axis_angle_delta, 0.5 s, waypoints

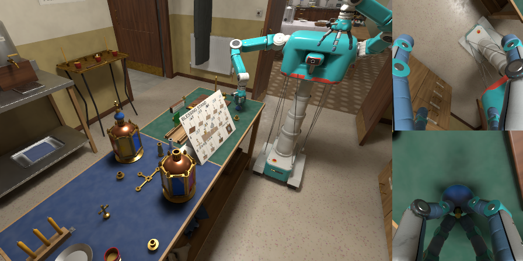R 380 -410 863, 0 -1 -100, -95 -32 0, 14, tips 0 -15 122, 15 0 122, 0 13 121, -13 0 121. L 414 67 1359, 0 0 -100, 0 -100 0, 126, tips 0 73 123, 73 0 123, 0 -73 123, -73 0 123. Base. Camera 1746 4 1645, -69 -41 -60, -50 86 -1

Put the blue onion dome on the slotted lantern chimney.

right position: 0.0 0.1 -0.1; gripper: 2.1; thumb: 0.0 -0.2 0.1; index: 0.2 0.0 0.2; middle: 0.0 0.5 0.2; ring: -0.4 0.0 0.2
base: 0.0 0.0 0.0
